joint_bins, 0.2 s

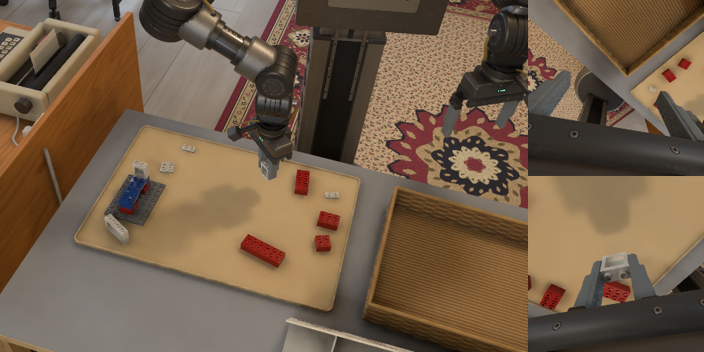R joints 96 32 -117 117 -66 -6 50, 447 -225 84, 0 0 -100, -84 -54 0, 31. L joints 138 11 -139 102 -44 39 -166, 528 161 333, 0 0 -100, 31 -95 0, 110. Torso joints 754. Camera 1373 -275 1087, -67 3 -74, -3 100 7

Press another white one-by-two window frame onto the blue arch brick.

133 152 122 116 130 134 69 43 127 128 128 128 128 127 128 255 129
